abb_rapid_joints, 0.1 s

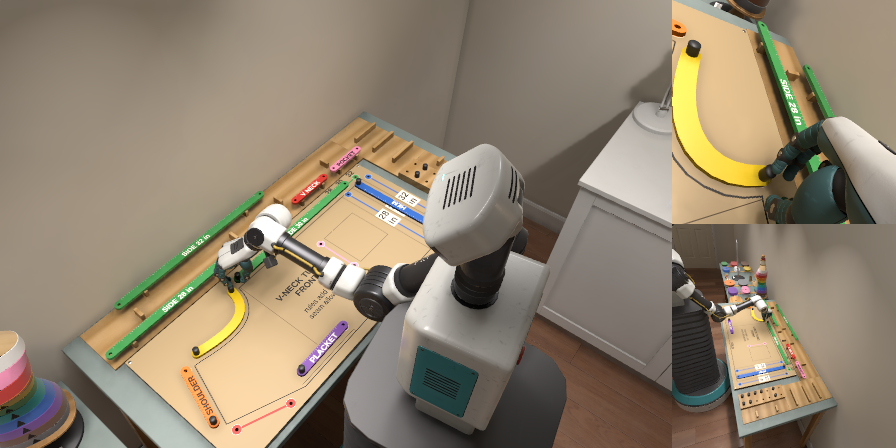R joints 30 -4 75 21 -73 -39, 588 -122 40, 5 3 -100, 77 64 6, 20, tips 14 29 124, 23 64 125, 6 65 126, -10 40 66, -21 39 60. Torso joints 405. Base. Camera -65 522 1248, 32 -58 -75, -87 -48 0
MoveAbsJ [29.9,-4.2,75.3,20.8,-72.7,-39.2], vmax, fine, tool0;
g_MoveTo 20.4;
Set_thumb [14.4,29.0,124.1];
Set_index [23.2,63.8,125.1];
Set_middle [6.2,65.1,125.6];
Set_ring [-10.2,40.3,66.0];
Set_little [-21.4,39.2,59.6];
Set_torso [404.9];
Set_base [0.0,0.0,0.0];

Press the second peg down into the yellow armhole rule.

MoveAbsJ [29.8,-4.2,75.9,20.0,-74.1,-38.9], vmax, fine, tool0;
g_MoveTo 20.6;
Set_thumb [14.6,29.1,124.2];
Set_index [24.2,65.8,126.1];
Set_middle [6.2,65.0,125.6];
Set_ring [-10.2,40.4,66.2];
Set_little [-21.0,39.3,59.6];
Set_base [-0.1,0.0,0.0];
